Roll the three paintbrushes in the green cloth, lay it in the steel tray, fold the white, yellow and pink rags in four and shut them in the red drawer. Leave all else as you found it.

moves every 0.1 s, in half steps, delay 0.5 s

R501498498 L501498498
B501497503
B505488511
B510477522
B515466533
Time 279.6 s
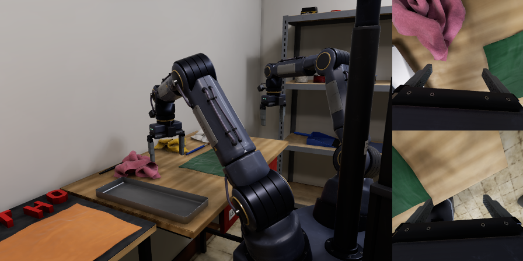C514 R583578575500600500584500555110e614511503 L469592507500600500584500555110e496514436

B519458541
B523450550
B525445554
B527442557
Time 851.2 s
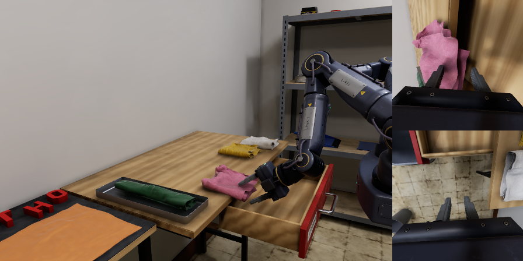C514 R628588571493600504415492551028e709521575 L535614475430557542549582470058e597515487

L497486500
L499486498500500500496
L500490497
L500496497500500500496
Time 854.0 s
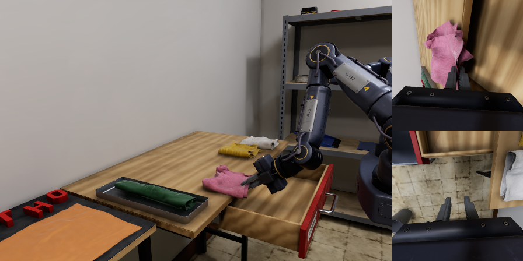C514 R628588571493600504415491551028e709521575 L534608476429557542549582471005e599509485

L527510490496506495506
L525514490497504492500
L523516488496502491500e502504503
L521522487493502490500
L520528490492502489500
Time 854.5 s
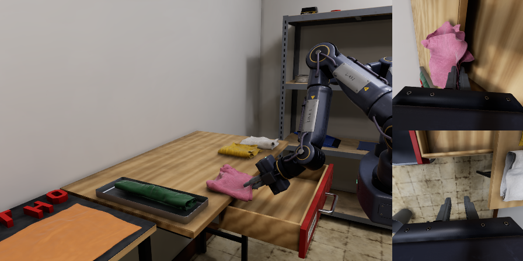C514 R627588571493600504415492551028e709521575 L537609475431558543550581469005e599509485

L520530490492502489500
L519530489493504490500
L519528489495504489500
L516524488493502488500
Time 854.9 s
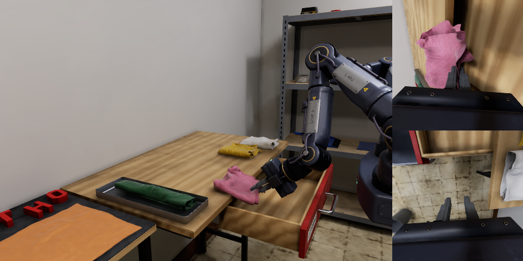C514 R628588571493600504415492551028e709521575 L543613472436564542553577465005e599510486

L516522488491500487500
L517518490489500485500
L517516490488500484500
L516516488488500484500
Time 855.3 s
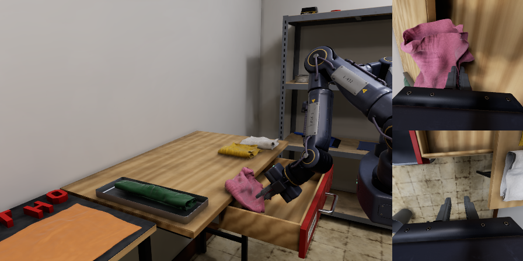C514 R628588571493600504415492551028e709521575 L546618471441570540558571460005e598512486

L516514488490500483500
L516512488490500483500
L516512488488500484500
L516510488488500484500
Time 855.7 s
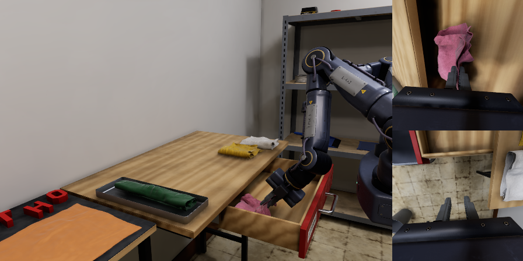C514 R628588571493600504415492551028e709521575 L550623469449578536564562455005e596511485

L515508489489500485500
L516508488488500484500
L517508490490500483500
L517508490490500483500
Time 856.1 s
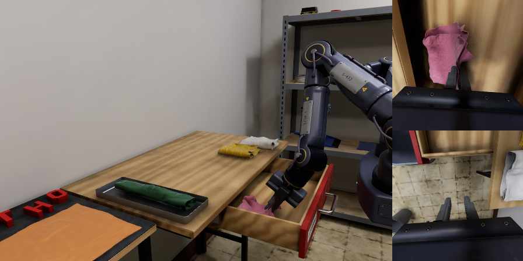C514 R628588571493600504415492551028e709521575 L554627467460588528572548450005e593505480

L516506488488500484500
L518504487488500484500
L516504488490500483500
L515504489491500484500
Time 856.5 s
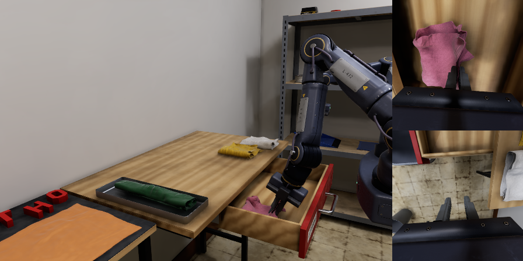C514 R628588571493600504415492551028e709521575 L557629465470593521576537447005e591502476

L510500493493500490500
hold
L502500499
hold
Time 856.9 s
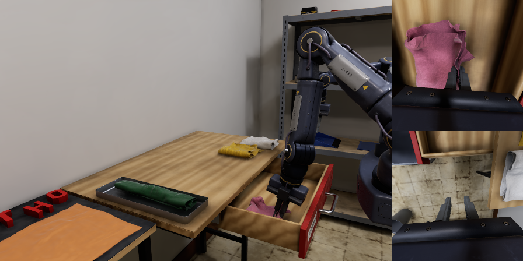C514 R628588571493600504415492551028e709521575 L560630463481597513580523444005e584497468

hold
hold
L499502491
L499504486
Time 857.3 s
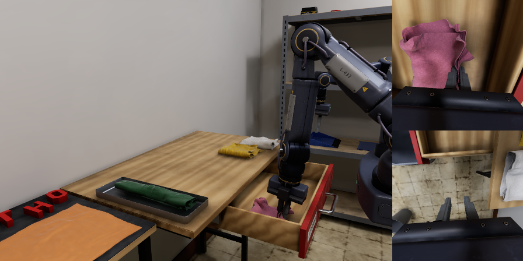C514 R628588571493600504415492551028e709521575 L562631462489599508581514443005e578495459

L498504484499500498500
L498504484498500497500
L499504488
hold
hold
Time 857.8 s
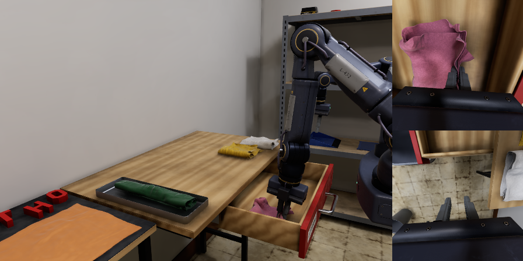C514 R628588571493600504415492551028e709521575 L562631461489599508581514443005e577495459

L506500495499500498517
L510498493498500497521
L508498494
hold
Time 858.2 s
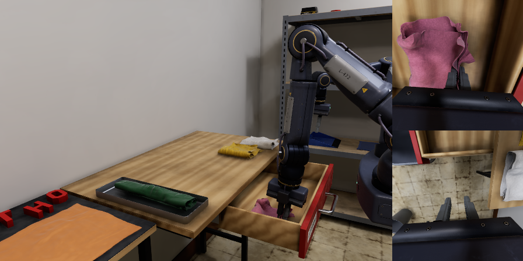C514 R628588571493600504415492551028e709521575 L562632459490599507581512443005e575496457

hold
hold
hold
hold
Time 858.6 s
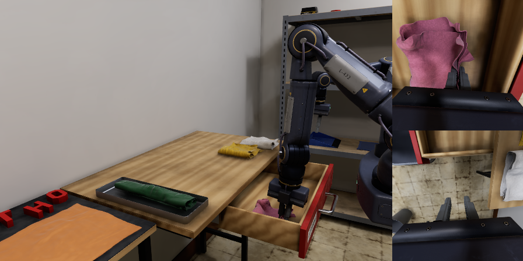C514 R628588571493600504415492551028e709521575 L563632458491599506581511443005e575496456

hold
L511500492499500498500
L521498485498500497500
L524498485498500497500
L519496489498500497500
L513496491498500497500
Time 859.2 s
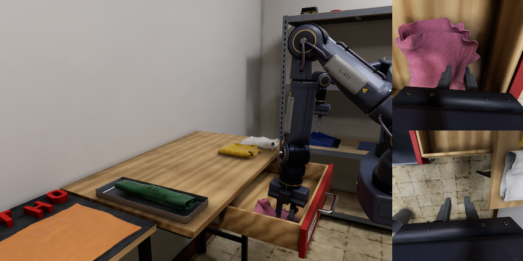C514 R628588571493600504415492551028e709521575 L563632458491599506581510443026e575496456

L507492492499500496500
L505474496499500496500
L499454498499498498500
L496438501499498498500
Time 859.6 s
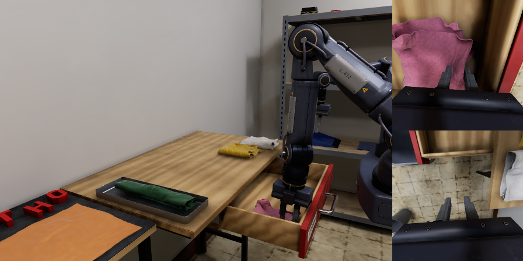C514 R628588571493600504415492551028e709521575 L566632456493600505582508443026e575495457

L494428502499498498503
L489428498499496498500
L488438497498496497507
L480442493
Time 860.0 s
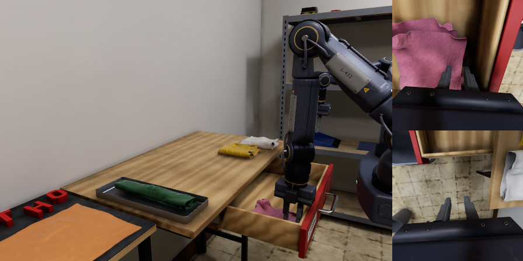C514 R627588571493600504415492551028e709521575 L568629455496600503582505443026e574492450

L475446489500496497510
L468446484500496497500
L462446478499496498504
L458448476499496498500
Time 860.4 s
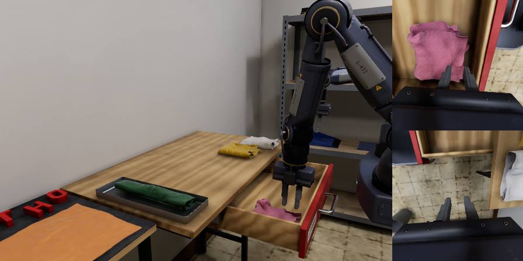C514 R628588571493600504415492551028e709521575 L567615455497600502583504445026e576482428

L456454477
L471472484499498498500
hold
hold
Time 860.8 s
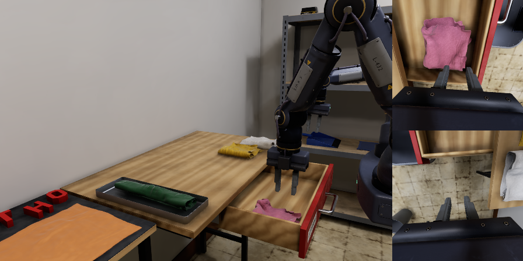C514 R627588571493600504415492551028e709521575 L561602453499600501585502447036e581478414

hold
R462500493500502500504
R422500488499502498508
R405500485e396514531
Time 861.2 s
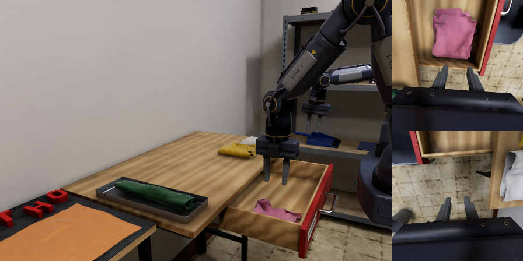C514 R627588571493600504415492551028e709521575 L553593449500600500586500448040e585476407

R409500484499502498512e400518523
R416500487e409516514
R419500487500502500504e411514508
R426502487e418514503
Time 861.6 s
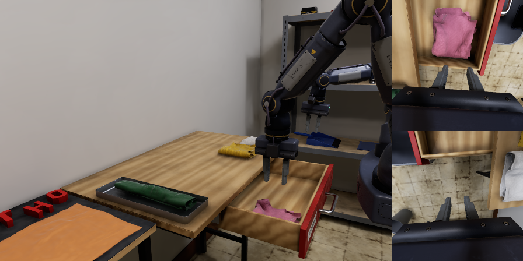C514 R625588571493600504415492552028e706521576 L553593449500600500586500449040e584476407

R428502486499500498504e421518501
R433502487499502498500
R437504489500502500504
R440506489500502500500
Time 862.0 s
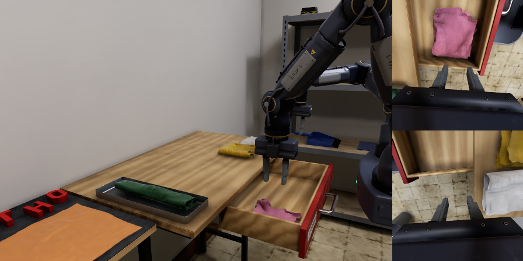C514 R604588568494600503415494553040e684524581 L553593449500600500586500449040e585476407

R445506489499502498504
R449506488
R452506488500500500503
R460508490500502500500e456516487
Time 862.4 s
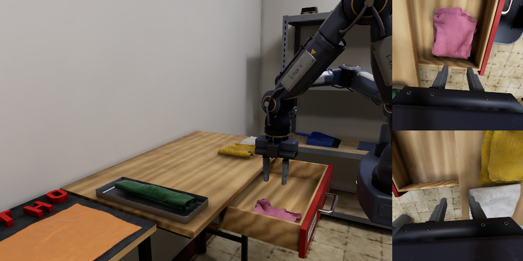C514 R586589565496600502416495554051e663528581 L553593449500600500586500449040e585476407

R463508490500502500504e459520488
R465510489499502498500
R469512488
R475520489499500498500
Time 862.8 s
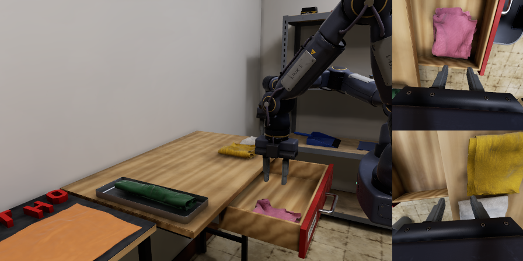C514 R576591563497600502416497555055e654529579 L553593449500600500586500449040e585476407

R477530489498500497500
R481536491498500497500
R487540492498500497500
R494532495
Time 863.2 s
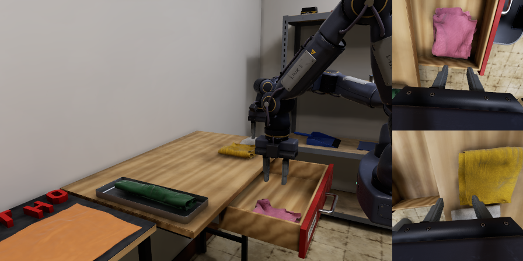C514 R567593561498600501417498556062e644533576 L553593449500600500586500449040e585476407

R499526498
R501520502e496520501
R503518500
R502514499
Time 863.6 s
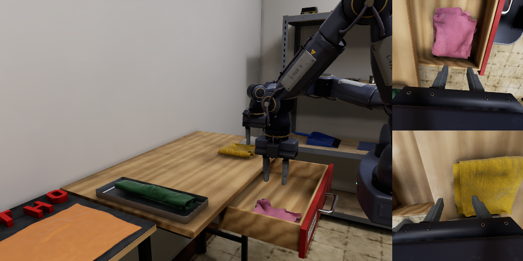C514 R561601559501600499417501556062e637538573 L552593449500600500586500449040e585476407

R502510499
R502506499
hold
hold
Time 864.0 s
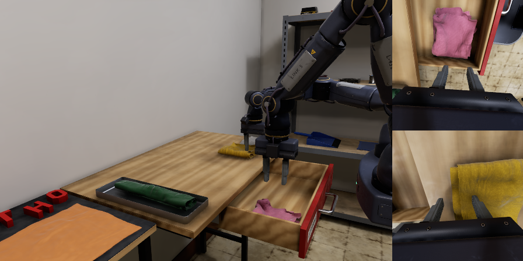C514 R560606559502600499417502556062e636540573 L553593449500600500586500449040e585476407

R501500492
R501500482
R501500467
R502500459500498500500
